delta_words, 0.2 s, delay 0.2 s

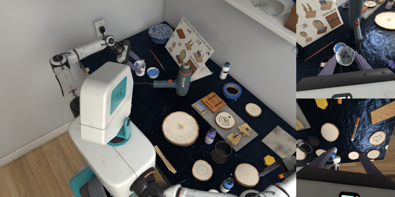R 495 1017 280, -33 94 -9, 27 0 -96, 112. L -52 1098 1036, 66 75 -6, -10 0 -100, 69. Base. Camera 1197, 0 81 59, 100 0 0

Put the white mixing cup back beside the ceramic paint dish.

R right 0 tipaway 0 L left 27 down 35 near 3 tipaway 0 close 3 B500500500
